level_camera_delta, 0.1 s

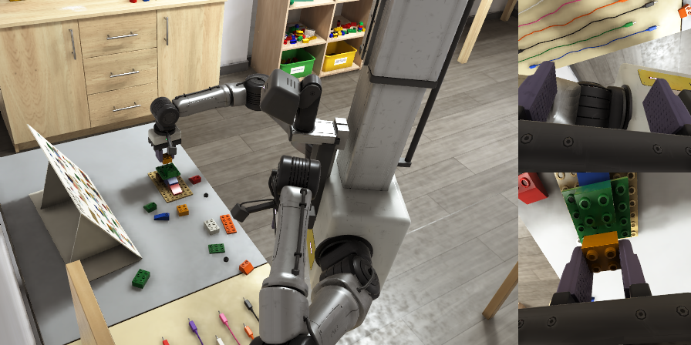R -195 1081 1333, 0 100 0, -85 0 -53, 30. L 135 755 685, -1 100 -1, -3 1 100, 94. Base. Camera 1182, 7 64 76, 99 -11 0

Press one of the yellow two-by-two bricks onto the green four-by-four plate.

R500501500500500500470 L500500500 B500500500
